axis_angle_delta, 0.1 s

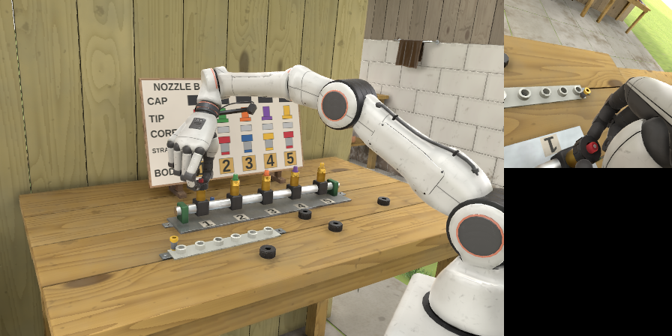R 717 -28 88, 0 3 -100, -23 97 3, 15, tips 24 40 154, 25 91 156, 9 61 102, -14 57 91, -30 56 82. Base. Camera 77 825 467, 48 -83 -29, -86 -51 5

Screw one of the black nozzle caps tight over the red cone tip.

position: 0.0 0.0 0.0; rotation: 0.14 0.93 -0.34 0.2; gripper: 0.0; thumb: 0.0 0.7 -0.2; index: 0.2 -0.8 -0.2; middle: 0.0 0.0 -0.5; ring: 0.0 0.0 -0.4; little: 0.1 0.1 -0.3
base: 0.0 0.0 0.0
